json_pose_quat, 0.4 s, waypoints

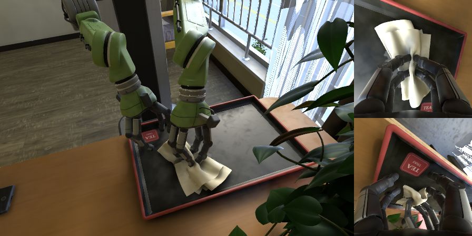R 575 -55 26, 31 22 -92, -56 83 1, 60, tips 18 -38 146, 18 38 147, -18 38 146, -18 -38 146. L 676 9 26, 34 -19 -92, 17 -95 26, 0, tips 18 7 147, 18 -9 147, -18 -8 145, -18 9 145. Camera 995 -88 465, -72 17 -67, 29 95 -7
{"right": {"position": [0.575, -0.055, 0.026], "rotation": [0.184, -0.285, 0.938, 0.063], "gripper": 0.060, "thumb": [0.018, -0.038, 0.146], "index": [0.018, 0.038, 0.147], "middle": [-0.018, 0.038, 0.146], "ring": [-0.018, -0.038, 0.146]}, "left": {"position": [0.676, 0.009, 0.026], "rotation": [0.116, 0.974, 0.105, 0.164], "gripper": 0.000, "thumb": [0.018, 0.007, 0.147], "index": [0.018, -0.009, 0.147], "middle": [-0.018, -0.008, 0.145], "ring": [-0.018, 0.009, 0.145]}}

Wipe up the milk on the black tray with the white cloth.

{"right": {"position": [0.574, -0.055, 0.021], "rotation": [0.180, -0.282, 0.940, 0.061], "gripper": 0.063, "thumb": [0.019, -0.040, 0.147], "index": [0.018, 0.040, 0.147]}, "left": {"position": [0.654, 0.080, 0.067], "rotation": [0.112, 0.974, 0.107, 0.166], "thumb": [0.018, -0.027, 0.122], "index": [0.018, 0.038, 0.109], "middle": [-0.018, 0.035, 0.112], "ring": [-0.018, -0.035, 0.112]}}
